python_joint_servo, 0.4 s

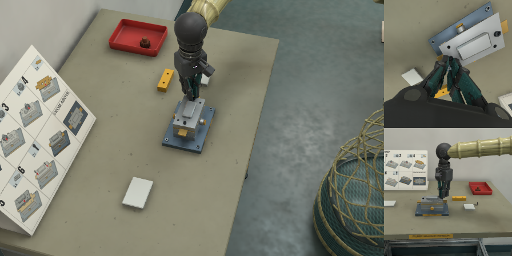R joints 113 18 68 78 114 81 -60, 848 11 98, 0 0 -100, 91 41 0, 9. Torso joints 503. Camera 931 1039 1132, -6 -65 -76, -100 8 0
arm.servo_j([1.972, 0.322, 1.190, 1.369, 1.992, 1.422, -1.052])
arm.gripper.move(0.009)
torso.move(0.503)

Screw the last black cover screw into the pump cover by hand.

arm.servo_j([2.040, 0.314, 1.094, 1.419, 2.065, 1.353, -0.337])
arm.gripper.move(0.000)
torso.move(0.505)
